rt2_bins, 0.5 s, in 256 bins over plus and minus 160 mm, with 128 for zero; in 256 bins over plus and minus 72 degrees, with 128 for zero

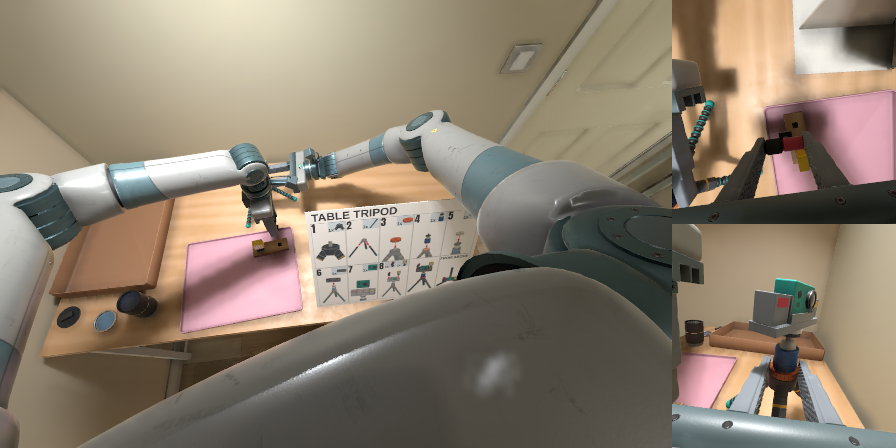R 713 -8 938, 30 94 -13, 95 -31 0, 40. L 547 -11 917, 0 0 -100, -98 21 0, 54. Base. Camera 118 -27 1611, 44 -20 -87, -40 -92 0

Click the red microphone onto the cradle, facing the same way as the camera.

0 128 128 128 128 128 128 194 167 120 210 128 128 100 164 128 128 128
